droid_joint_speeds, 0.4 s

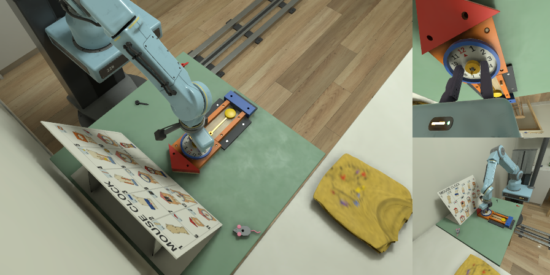R joints 23 48 25 92 -41 53 -78, 620 -76 806, 1 -1 -100, -98 22 -1, 33. Torso joints 445. Base. Camera 917 -363 1610, -30 35 -89, 74 67 1

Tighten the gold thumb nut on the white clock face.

[0.27, 0.11, 0.37, -0.05, -0.42, 0.17, -1.82, 0.55, 0.000, 0.000, 0.000, 0.000]
